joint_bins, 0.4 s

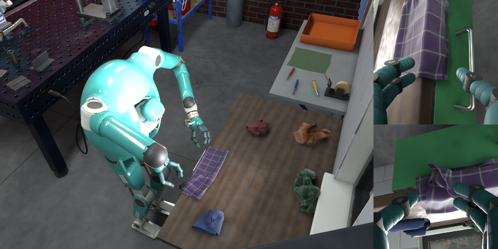R joints 92 33 -131 139 16 -89 69, 317 -145 805, 64 -1 -77, 14 98 11, 47, tips 0 -33 146, 12 31 146, -12 32 147. L joints 4 58 -43 126 -163 23 -128, 337 138 788, 59 -61 -54, -68 0 -74, 56, tips 0 37 146, 12 -36 147, -12 -36 147. Torso joints 486. Base. Camera 806 -933 2078, -33 63 -70, 91 42 -4

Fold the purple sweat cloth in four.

124 114 118 122 117 114 121 96 128 128 128 128 128 128 128 128 128 117 113 136 111 128 106 55 113 128 128 128 128 128 128 128 128 128 127 128 128 128
